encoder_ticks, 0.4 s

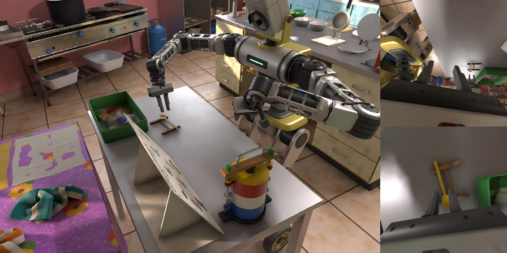R joints 78 69 -85 106 -80 73 -56, 415 -267 80, 1 34 -94, 100 -1 0, 22. L joints 85 67 -73 123 126 -82 -58, 304 157 210, -25 -53 -81, 90 -43 0, 48. Torso joints 422. Base. Camera 920 800 757, -43 -71 -56, -85 53 -4
2935,2835,1083,3252,1142,2883,1412,22,3019,2814,1215,3450,3479,1111,1384,48,422,0,0,2048

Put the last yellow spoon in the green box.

2942,2820,1034,3251,1138,2853,1384,22,3020,2814,1215,3450,3480,1110,1384,48,422,0,0,2048
